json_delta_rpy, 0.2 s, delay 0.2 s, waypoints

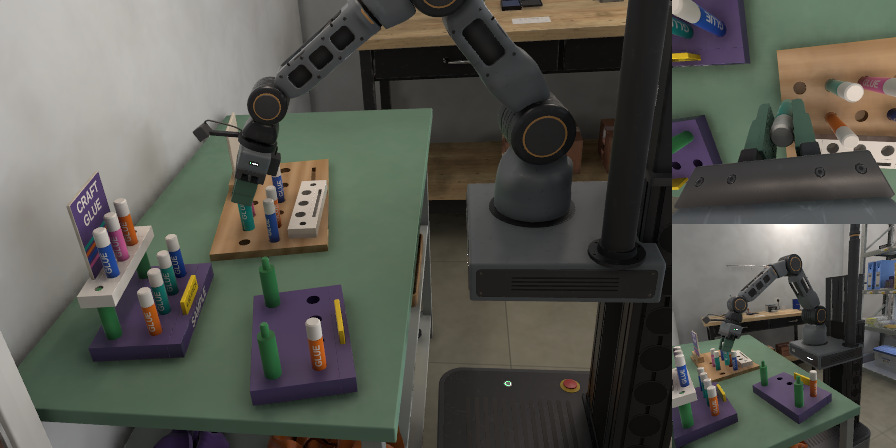R 592 98 132, 39 9 -92, 24 -97 0, 20. Base. Camera 197 1151 678, 18 -85 -49, -98 -15 -10

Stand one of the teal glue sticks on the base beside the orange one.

{"arm": {"position": {"x": -89.4, "y": 85.6, "z": 7.7}, "rotation": {"roll": -0.1, "pitch": 0.3, "yaw": 10.2}, "grip": 0.18}, "base": {"forward": 0.3, "left": 0.0, "turn_left": 0.0}}
